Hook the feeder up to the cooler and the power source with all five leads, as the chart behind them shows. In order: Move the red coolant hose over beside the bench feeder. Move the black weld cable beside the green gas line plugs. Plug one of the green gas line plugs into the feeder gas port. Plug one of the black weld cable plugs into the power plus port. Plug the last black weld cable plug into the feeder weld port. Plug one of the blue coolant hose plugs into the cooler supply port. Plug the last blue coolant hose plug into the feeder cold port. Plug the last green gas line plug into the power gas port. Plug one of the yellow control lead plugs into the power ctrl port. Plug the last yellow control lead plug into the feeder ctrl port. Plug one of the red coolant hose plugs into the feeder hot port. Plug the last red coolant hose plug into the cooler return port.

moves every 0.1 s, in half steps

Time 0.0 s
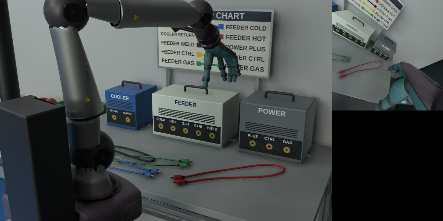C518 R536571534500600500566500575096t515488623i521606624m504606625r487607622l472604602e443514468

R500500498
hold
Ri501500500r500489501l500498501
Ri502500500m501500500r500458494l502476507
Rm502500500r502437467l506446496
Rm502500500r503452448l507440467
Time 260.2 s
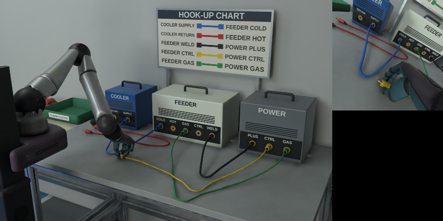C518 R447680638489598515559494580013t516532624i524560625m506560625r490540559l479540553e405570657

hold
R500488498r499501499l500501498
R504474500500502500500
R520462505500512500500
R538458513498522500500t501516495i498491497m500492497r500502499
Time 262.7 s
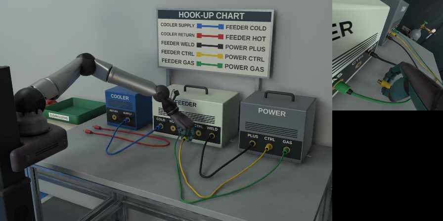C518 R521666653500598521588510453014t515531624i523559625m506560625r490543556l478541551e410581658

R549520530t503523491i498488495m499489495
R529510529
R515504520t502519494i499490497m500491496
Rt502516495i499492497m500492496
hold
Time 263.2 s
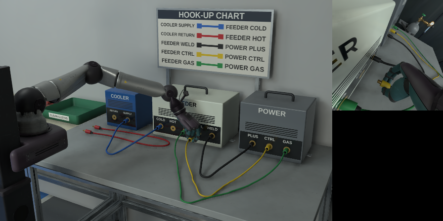C518 R526668657499598522583513446014t515531624i523559625m507560625r490543556l478541551e416590657

hold
Rm499492497
hold
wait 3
R498496498
hold
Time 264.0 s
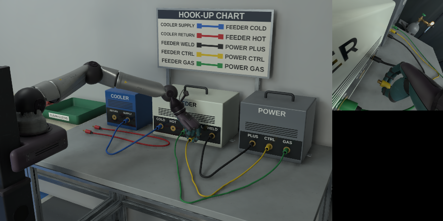C518 R526668657499597522583513446014t515531624i523560625m506560625r490543556l478541551e417590657

hold
hold
R507496518498502502500
R515496536
R524498547496500502500
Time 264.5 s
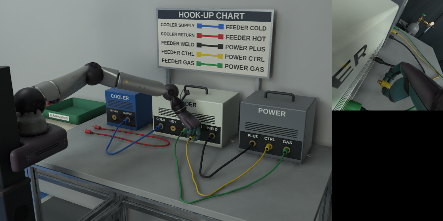C518 R527668660498598522582514445014t515531624i523560625m506560625r490543556l478541551e417591656

R526500549498500502500
R523498541
R521498533
R515498526
R511498518
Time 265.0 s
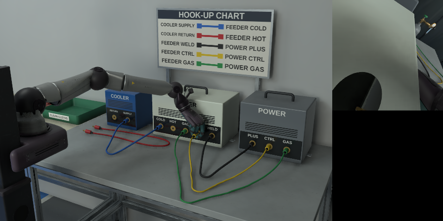C518 R532668668497598521582514445014t515531624i523560625m506560625r490543556l478541551e423595654

R506498514
R504498508
Ri499492498m499491496
Rt504519494i499491497m499489495
R500498504t505521493i499490497m500488494
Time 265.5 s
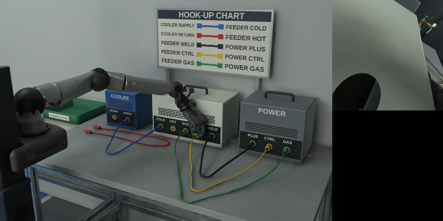C518 R532668669497598521582514445014t513531624i523559625m506560625r490543556l478541551e424596653

Rt505523491i499489496m500487493
hold
Rt506523492
hold
hold
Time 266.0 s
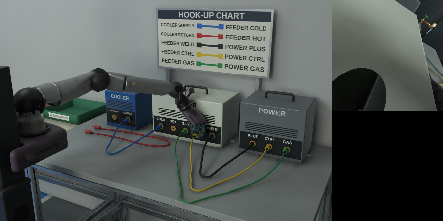C518 R532668669497598521582514445013t514531624i524559625m507560625r490543556l478541551e424597652

R496496500e494508504
R492496492e488504508
R481496475e478488515
R471498457e469474519
R464498441t504517495i498493498m499491497e463470521
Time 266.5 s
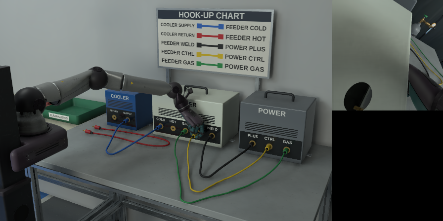C518 R531668666497598521582514445013t515531624i524559625m507559625r490543556l478541551e421595654

R462498439t504519494i498492497m499491496
R470498453t504522492i498490496m499490495
Rt503524491i498488495m499489494
hold
Rt502521493i499490497m499491496
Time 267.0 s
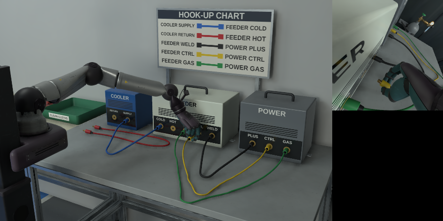C518 R526668659497598521582514445013t517531624i523559625m506559625r490543556l478541551e417591657

Rt502517495i499492498m499493497
R500498496
hold
Rt501517495
hold
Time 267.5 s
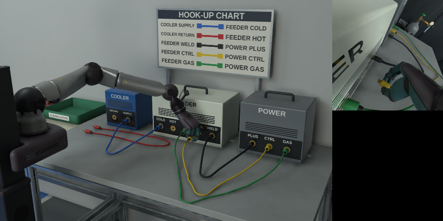C518 R526668658497598521582514445014t516531624i523560626m506559625r490543556l478541551e417591657

R498498498
hold
hold
R506498512500494500500
R517498525502490498500
R525500539502488498500
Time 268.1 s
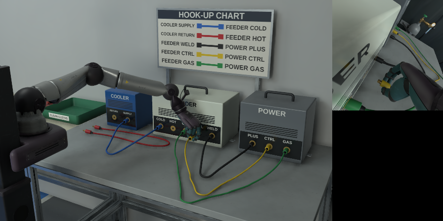C518 R527668660497598521584514448014t516531624i523560626m506559625r490543556l478541551e417591657

R527500543
R523498541
R519496533
R513498526
R511498518
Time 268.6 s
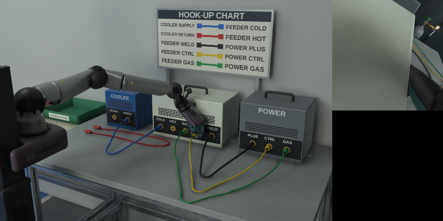C518 R531668668497598521586514450014t516531624i523560626m506559625r490543556l478541551e422594654

R506498512
R504498510
R502498506
hold
hold
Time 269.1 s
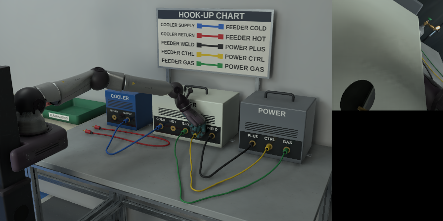C518 R532668669497598521585514450014t515531624i523560626m506560625r490543556l478541551e423596653

Rt501519493i499490496m500491496
Rt502521492i499489496m500490495
Rt502524491i499488495m500489495
hold
hold
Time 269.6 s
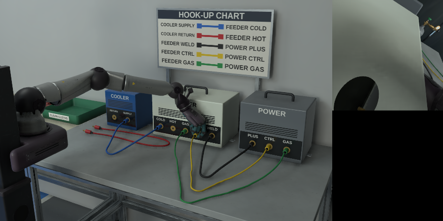C518 R533668669497598521585514450013t515532624i524559625m507560625r490543556l478541551e423596653

R500498504
R500498506
R502496510
R502496510
R502496510
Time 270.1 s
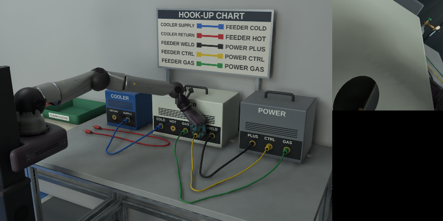C518 R533668669497598521585514450013t514532624i524559625m507560625r490543556l478541551e424596653

hold
Rt505523491
hold
hold
R496500500516500485500t503512496i499494498m499494497
R492502494527502473500t499500500i500499500m500499500e449478532
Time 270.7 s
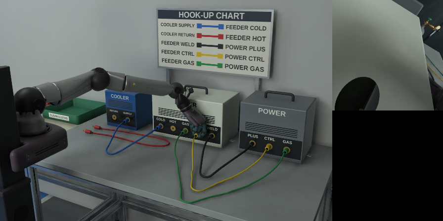C518 R534668670500597524586513450014t513531624i524559625m507560625r490543556l478541551e424596653

R488502490539504461500t500498500i500502500m500502500
R484502489541504459500t501497500i500504500m500504500
R486504486535504463500
R488504486525504471500t500499500m500501500
R492504488519504479500
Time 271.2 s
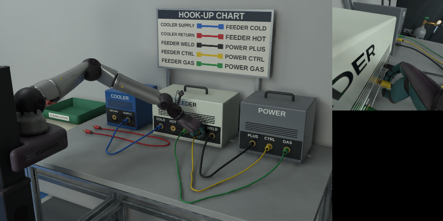C518 R532669670522586546587504451021t514528624i524564625m507565625r490543556l478541551e416586657

R492504488515504483500
R490508486514506488500e502486496
R492504490512504488500i500501500m500501500r500500501l500500501e471538525
R494500496510502488500t501500500r500499502e459560537
Rr500497503l501497503
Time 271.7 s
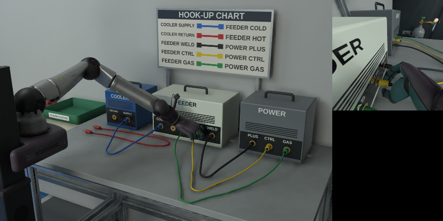C518 R531670668530580552586501449022t514528624i524564625m507565625r490542557l478541552e415585657

Rr500497504l500499504
Rl500500503
Rl501499503
Rr500500502l501499503
Rt501500501i500501500r500500502
Rr500500502l500500502
Rm499500500r500500502l500500502
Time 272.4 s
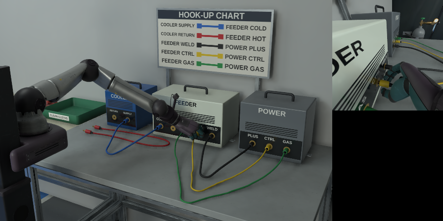C518 R532669669532579553586500449022t515528625i524565625m506565626r490540564l478539559e413587658

Rr500500502
hold
Rr500501502
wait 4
Rt500506500i500495500m500495500
R500498498
Rt500506500i500495500m500494500
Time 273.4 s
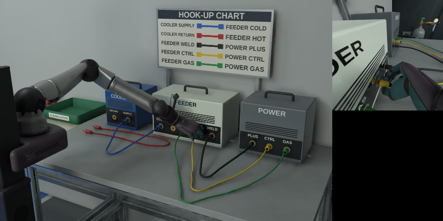C518 R532669669532579553586500449016t515532625i524562626m506563626r490540566l478539559e413587658

R500498498t500507498i499497499m500496498
Rt502521492i498491497m500491495r500500497l501500498
R500500498t504533485i497485494m499485492
R498502496498508502500t505535482i497483493m499483491r500500497l501501497e508482492
R498500500498512502500t505535483i497482493m499482491r500500497
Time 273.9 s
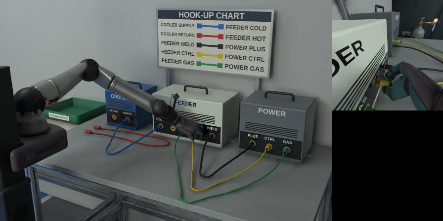C518 R532669669532579552585500447012t515535624i523561625m505561625r490540563l479540557e413587658

R496498504498518502500t505534483r500500497l501500498
R498498506498520502500r500500497l500500498e478522515
R498498510498524502500r500500497l500500498e455572533
R500496514498526500500e447600538
R501496518498524500500r500501497l500501498
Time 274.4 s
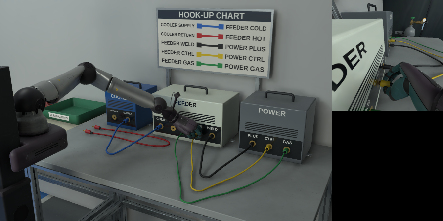C518 R532669670538580546577501436011t512535624i523560625m504562626r490540559l479540554e410591661

R503496520498520500500
R505498522
R505498522t510533484m501480490r499501499l500501499
R505500522
hold
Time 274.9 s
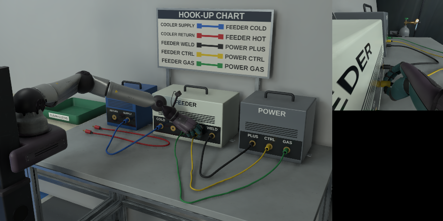C518 R532669671541581542572500430011t511536623i523560625m505563626r490542557l478542552e405602663

R503500516t511533484r500501499l500500499
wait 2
R503500516
Rt512533484r500501500
R505500518
R503500516
R500498504
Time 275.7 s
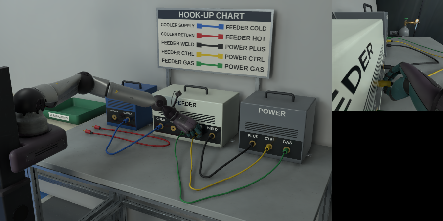C518 R532669671541581542571500430011t511536623i523560625m506563626r490543556l478541551e405602663

R496498494t508533483m500481490
R496498492
hold
hold
hold
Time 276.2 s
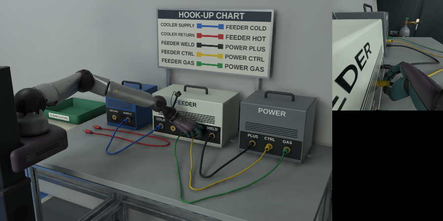C518 R532669671541580543572500431011t512535623i524560625m508563626r490543556l478541551e405600663

hold
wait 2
R498496494
hold
R496498492
hold
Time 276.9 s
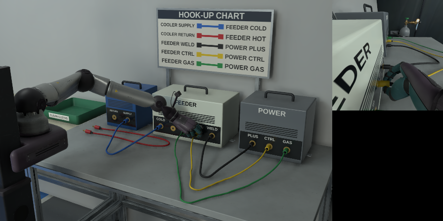C518 R532669671541580543572500431011t513535623i524560625m508563626r490543556l478541551e405600663

hold
hold
hold
R496492490t503518494i498491497m498490496
R491486484t499500500i500499500m500499500
R487472476t500498500i500502500m500502500
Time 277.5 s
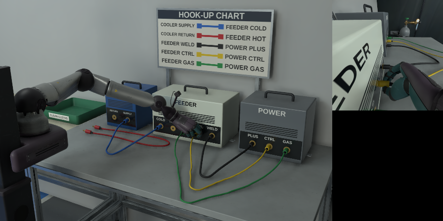C518 R532668670541580543572500431014t513534624i524561625m508563626r490543556l478541551e405599663

R481458471500500500500t500497499i500504499m501504499
R463442475498492500500t501494500i500506500m500505499r500499502l500499501
R444438486496482502500m499503499r500498505l501497503
R418450507494470504500t501496501m498500500r500499504l501498505
R401472529492460504500t501499500r500497504
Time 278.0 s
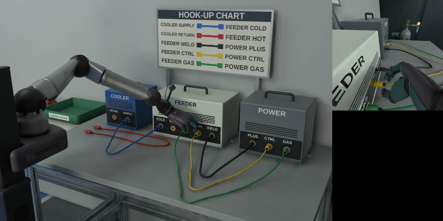C518 R524659667537581545577500436025t514527624i524567625m507568625r490542560l479539554e402580661

R391488546490454504500r500498504
R390494556488450504500t501500500l500500502
R390492562488448502500r500500502
R382490568488444502500r500500502l500500502
R372490576490440502500
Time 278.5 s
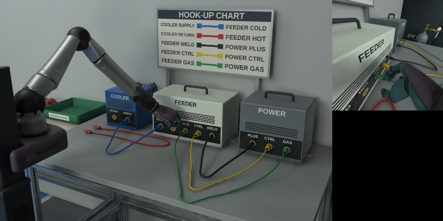C518 R502658677520586548593498464025t515527624i524567625m507567625r490540565l478539558e409550642

R365490578488436500500r500501501l501500502
R361490581488436500500r500501501
R357492581488434498500
R357494581488434498500
R355496579488434498500
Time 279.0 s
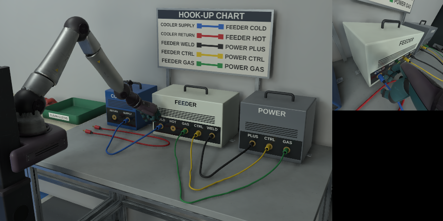C518 R475656693501590544600496506025t515527624i524567625m507567625r490540566l479539559e410540632

R355496581488434496500
R355494581488434494500
R353496581488434494500
R353496581490434492500
R351498583490432492500
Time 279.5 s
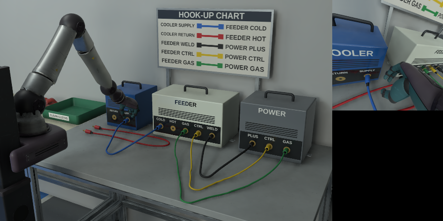C518 R449656707488593535589495544025t515527624i524567625m507567625r490540566l479539559e406537632

R353506583492432490500
R355520579492432488500
R370540570494436488500
R386554560496442490500
R415554547498452492500
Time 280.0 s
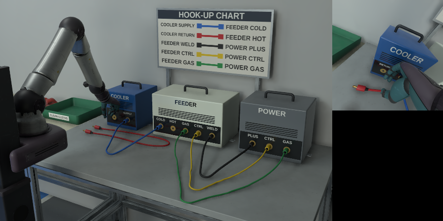C518 R419661723482596520558493582025t515527624i524567625m507567625r490540566l479539559e405542638

R439546532498464494500
R465530517500478496500
R482516507
hold
hold
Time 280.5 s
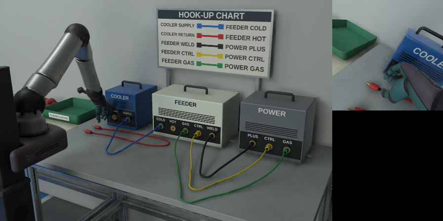C518 R411667727482597517543493590025t515527624i524567625m507567625r490540566l479539559e408548642

hold
hold
R500498498
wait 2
R488510502500498500500
R476524509500496500500
R464540513500494500500
